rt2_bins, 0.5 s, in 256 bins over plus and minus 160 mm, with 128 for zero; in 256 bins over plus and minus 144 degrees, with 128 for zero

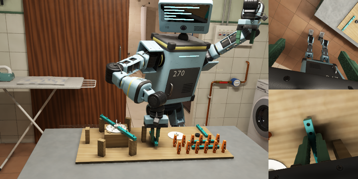R 443 -454 902, 0 1 -100, -35 -94 0, 13. L 404 154 1373, 0 0 -100, 0 -100 0, 110. Base. Camera 1293 -1052 1445, -84 47 -27, 47 88 4

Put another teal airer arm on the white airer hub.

0 111 114 185 128 128 124 255 128 128 128 128 128 128 0 128 128 128
